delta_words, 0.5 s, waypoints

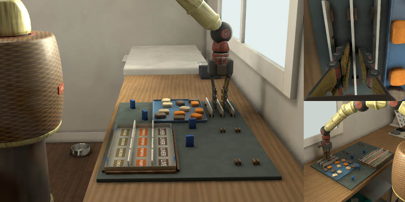R 255 446 1475, 0 100 0, -100 0 1, 17. Camera 487, -1 28 96, 100 2 0

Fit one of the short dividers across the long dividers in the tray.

R right 0 close 17
